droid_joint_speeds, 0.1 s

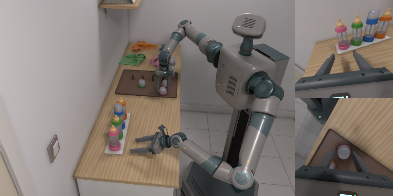R joints 69 97 -92 138 -106 73 134, 308 -472 44, 0 0 -100, 100 -1 0, 70. L joints 37 32 -55 110 21 -44 31, 689 28 58, 71 -56 -43, -61 -79 0, 76. Torso joints 736. Base. Camera 1009 1047 1111, -29 -77 -57, -94 35 1

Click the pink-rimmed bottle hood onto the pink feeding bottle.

[0.00, -0.04, 0.01, 0.00, -0.01, 0.06, 0.04, 0.61, 0.00, 0.00, 0.00, -0.01, 0.00, 0.00, 0.00, 0.40, 0.000, 0.000, 0.000, 0.00]
